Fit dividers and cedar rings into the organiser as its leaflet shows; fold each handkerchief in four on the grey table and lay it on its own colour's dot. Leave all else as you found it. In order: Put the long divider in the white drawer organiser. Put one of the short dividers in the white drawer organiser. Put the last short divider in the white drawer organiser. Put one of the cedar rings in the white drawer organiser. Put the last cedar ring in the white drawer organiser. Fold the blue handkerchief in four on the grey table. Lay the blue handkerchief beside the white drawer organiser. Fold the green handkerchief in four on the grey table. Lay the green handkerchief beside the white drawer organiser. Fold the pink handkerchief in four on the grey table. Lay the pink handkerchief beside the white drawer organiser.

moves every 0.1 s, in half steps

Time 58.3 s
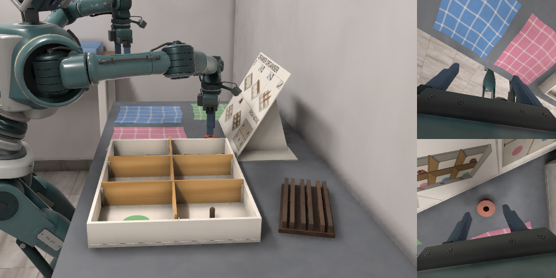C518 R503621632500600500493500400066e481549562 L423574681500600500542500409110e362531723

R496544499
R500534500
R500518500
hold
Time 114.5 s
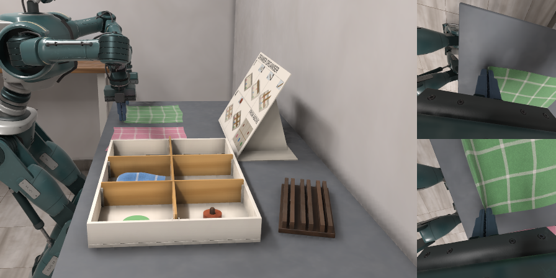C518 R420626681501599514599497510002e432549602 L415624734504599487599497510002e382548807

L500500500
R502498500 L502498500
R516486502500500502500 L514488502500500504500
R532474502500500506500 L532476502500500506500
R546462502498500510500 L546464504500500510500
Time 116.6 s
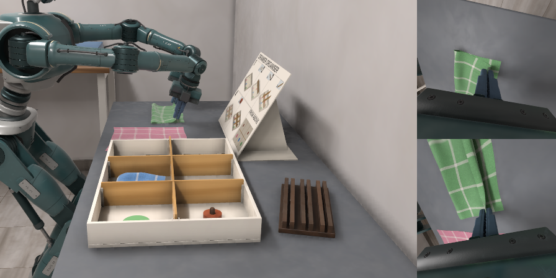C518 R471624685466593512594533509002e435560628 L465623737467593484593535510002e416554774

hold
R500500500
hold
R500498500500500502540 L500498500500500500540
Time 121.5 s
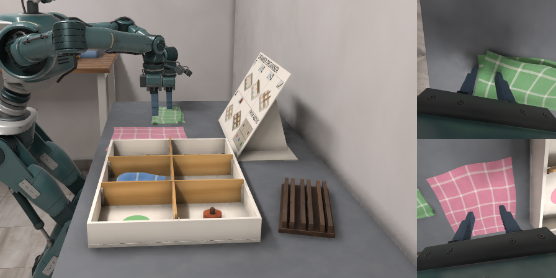C518 R457604627501600500510500400052e410537570 L460627735501600496511496401032e407552787

L498508498498500502490
L498508502500500502490
L498508504502500500490
L498508502502500500491
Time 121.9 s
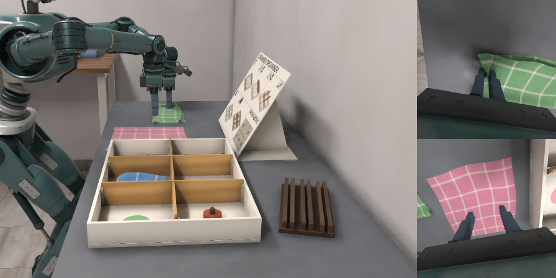C518 R457604627501600500510500400052e410537570 L460627734501600496511496401010e407552787

L498508504500500502495
L498508504500500502495
hold
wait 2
L500496488502500502500
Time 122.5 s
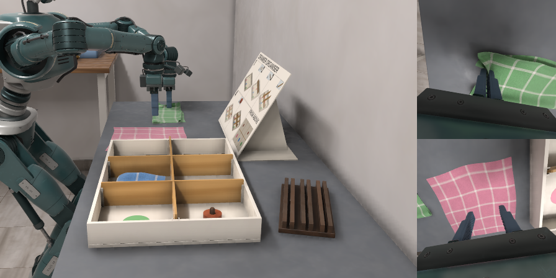C518 R457604627501600500510500400052e410537570 L460627735501600496511496401004e407552787

L502482474504500502500
L506464460506500500500
L506452454508500500500
L506448450510500500500
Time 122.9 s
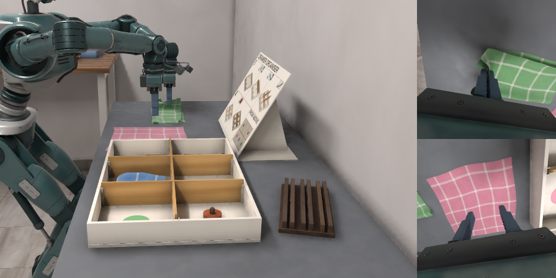C518 R457604627501600500510500400052e410537570 L461620727500600500511500401003e411549781

L506452452508500500500
L504462462506500502500
L504474474
L502488486502500500500
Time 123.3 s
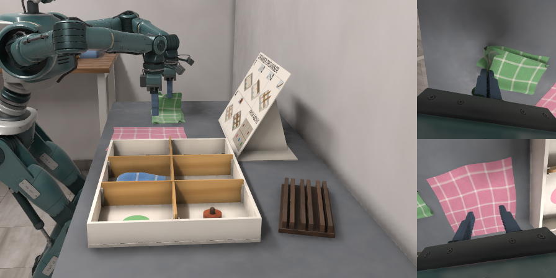C518 R457604627501600500510500400052e410537570 L462612719499600505511505401003e415545773

L500498496
hold
hold
hold
L502496486506500500500
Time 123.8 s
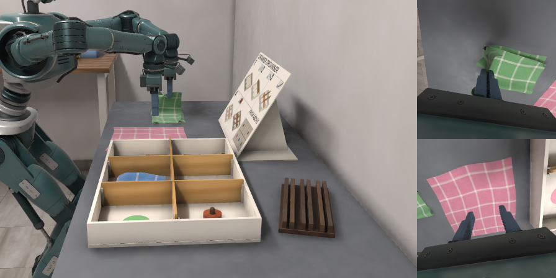C518 R457604627501600500510500400052e410537570 L462611718499600506511506401003e416544773

L504490468514500502500
L506486450522500502500
L506486440526500502500
L506494438526500502500
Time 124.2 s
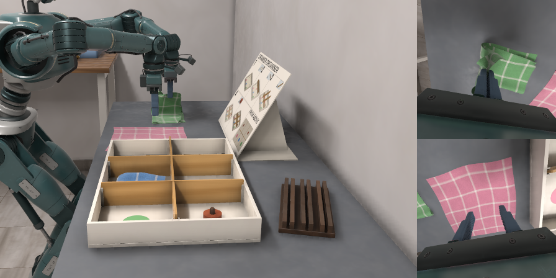C518 R457604627501600500510500400052e410537570 L463609707497597523511523403003e421542757

L506506440524500502500
L506520444520500502500
L506530446516500502500
L504538450516500502500
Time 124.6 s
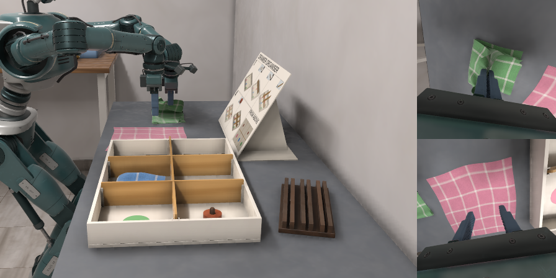C518 R457604627501600500510500400052e410537570 L465614694495593537510537408003e424546736

L504538454516500500500
L504534462512500500500
L504528468
L502526474
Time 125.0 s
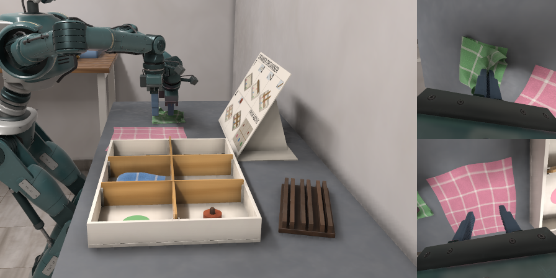C518 R457604627501600500510500400052e410537570 L465621686494590543510544411003e422553720

L502524480
L502516488
hold
hold
hold
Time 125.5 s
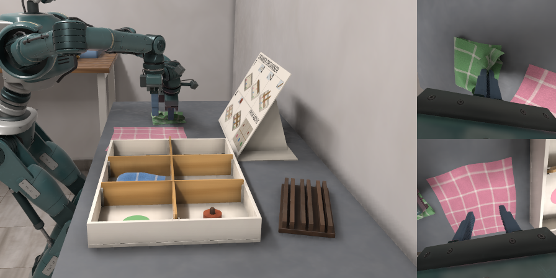C518 R457604627501600500510500400052e410537570 L466623684495590543510544411003e421556716

L500492500500500500540
L500486500
L500478496
L502470492
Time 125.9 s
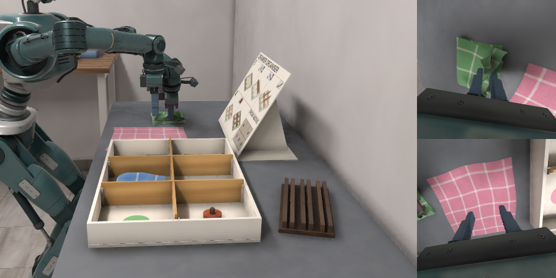C518 R457604627501600500510500400052e410537570 L466621684495590543510543411021e421555716

L500456492498496498500
L498448502494492498500
L494464538486484496500
L487486574478478492500e517454634
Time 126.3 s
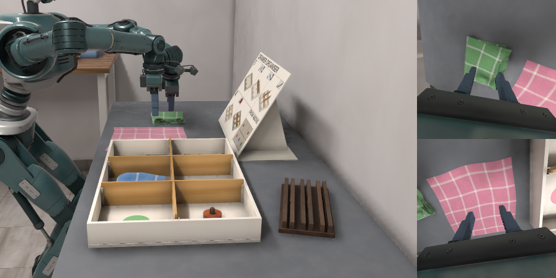C518 R457604627501600500510500400052e410537570 L465611686494592538517539409043e423548723

R500502514 L483494598474474490500e505460662
R500504532 L481494608472470490500
R504506558 L481494612470468490500
R505508582498500500500 L481494616468466490500
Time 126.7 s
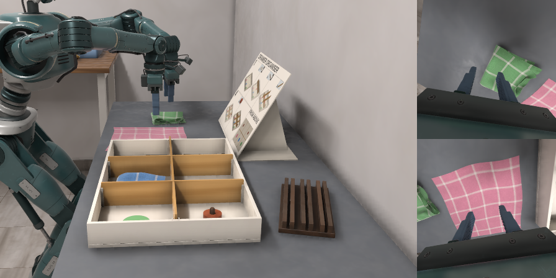C518 R458605634501600500510500400052e414536574 L461610709496599517539517410043e420542760

R503510600 L483496608472464492500
R503514612 L485496598480460494500
R505514616500498500500e551494596 L489498584490452496500
R505514618 L491498574496446498500
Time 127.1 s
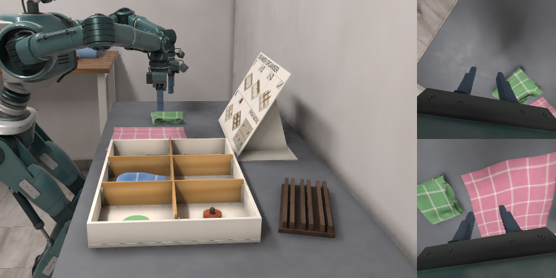C518 R459607658500600499511499401052e426535593 L458609730500600500566500425043e408543785

R503514616498500500500 L492500568500442500500
R503514614 L492500566502440500500e468494534
R505512618 L492500566502440500500e468492532
R505512618 L492500566500440500500
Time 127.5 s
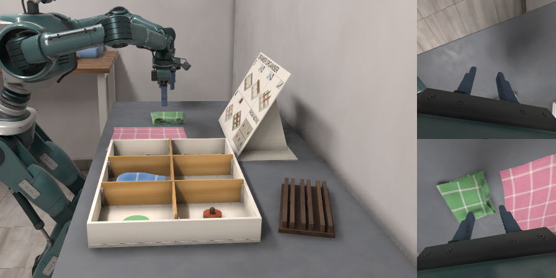C518 R460610684500600497510497401052e433537617 L456609745500600500592500462043e400542793

R503512608500498498500 L494500564500442500500
R503512596498498498500 L494500562500446500500
R503508576 L494500552500454500500
R504506552 L496500538500466500500
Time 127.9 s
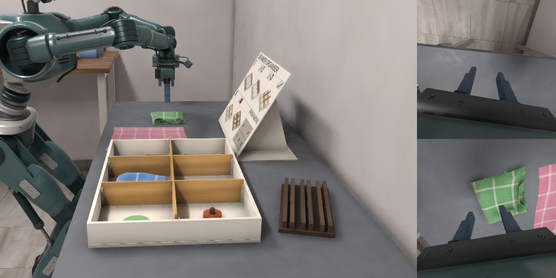C518 R460613705501600496511496401052e433542639 L455609758500600499600500502043e393543799

R502504528 L498500520502482500500
L500500506502494500500
hold
L500500500
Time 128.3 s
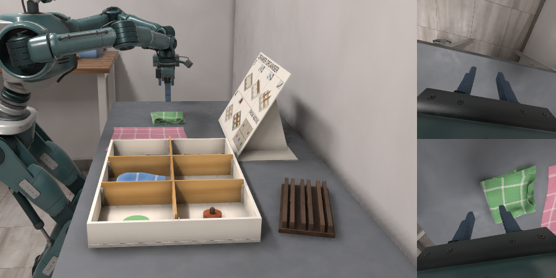C518 R460613709501600496511496401052e432543642 L455609761500600500599500511043e392543800

hold
hold
R498522490500496500500
R496544480500490502500
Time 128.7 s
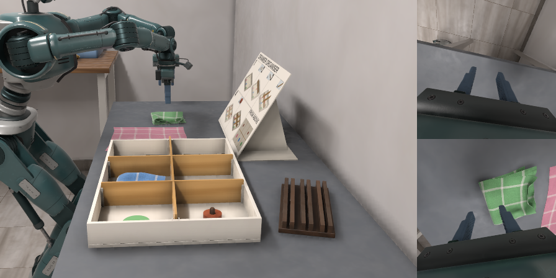C518 R460616707501600496514496401052e433543642 L455609761500600500599500510043e392543800

R494556476500490502500
R494554482500492500500
R498542490
R500528496500498500500
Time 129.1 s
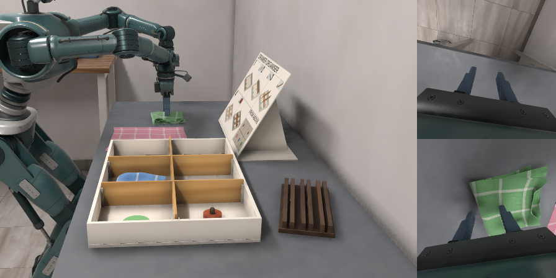C518 R459627704500600497519497402052e434549638 L455609761500600500599500510043e392543800

R500520498
R500514500
R500508500
hold
hold
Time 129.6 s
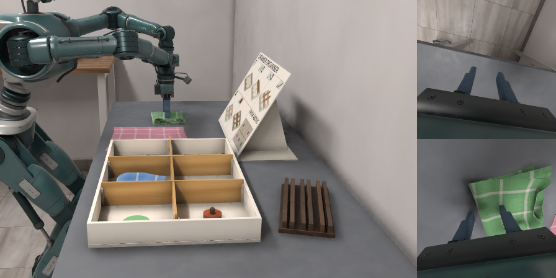C518 R459628704501600497519497402052e434550639 L455609761500600500599500510043e392543800

R500508500500500500460
R500508500500500500460
R500508500500500500460
R498508500502500500462
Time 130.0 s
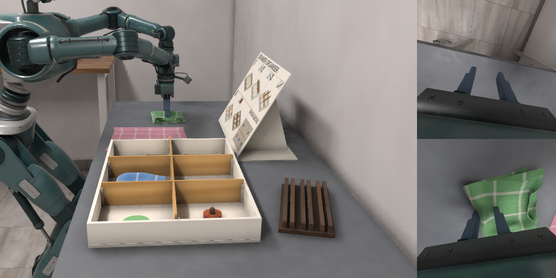C518 R460628704501600496518496402025e434550639 L455609761500600500599500510043e392543800

hold
hold
R498510502500500502500
hold
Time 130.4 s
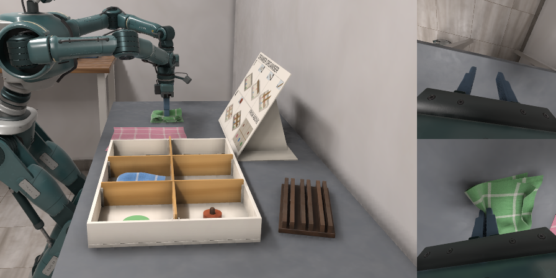C518 R460628704501600497518497402003e434550639 L455609761500600500599500510043e392543800

hold
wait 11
R500490494
R500468486500502500500
R504438480502504500500
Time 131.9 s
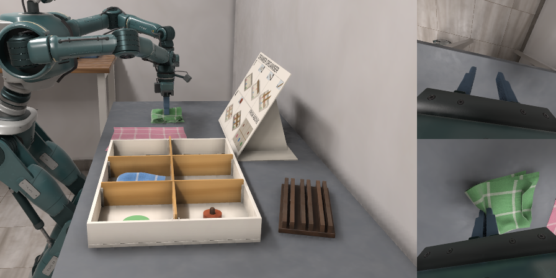C518 R460625702501600497518497402003e434548637 L455609761500600500599500510043e392543800

R504418476502504502500
R504410474502504502500
R504408474502504500500
R504406472502504500500e488446468
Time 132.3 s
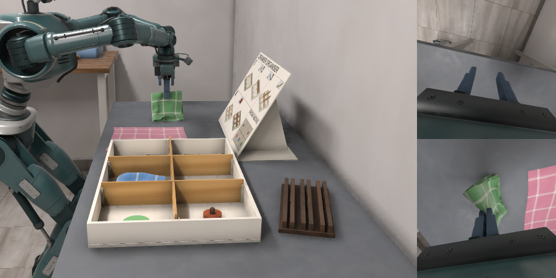C518 R461606697500600499515499401003e433538629 L455609761500600500599500510043e392543800

R504406470502506502500
R504410472
R504418476500504500500
R504438482500504500500
